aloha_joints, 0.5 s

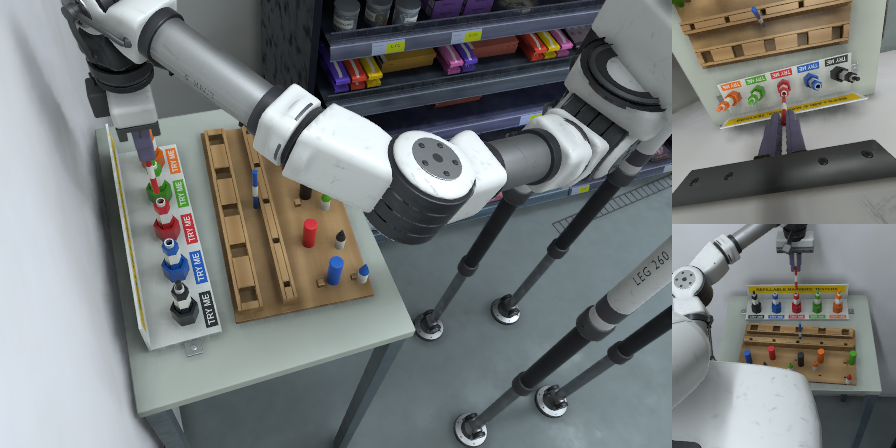R joints -23 104 83 70 79 102 129, 832 -131 215, 0 1 -100, -5 100 1, 8. Torso joints 635. Base. Camera 787 392 776, -25 -52 -82, -95 28 11
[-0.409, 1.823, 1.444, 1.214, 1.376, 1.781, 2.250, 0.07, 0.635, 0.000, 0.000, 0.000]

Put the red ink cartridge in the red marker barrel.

[-0.418, 1.809, 1.452, 1.233, 1.386, 1.765, 2.244, 0.06, 0.635, 0.000, 0.000, 0.000]
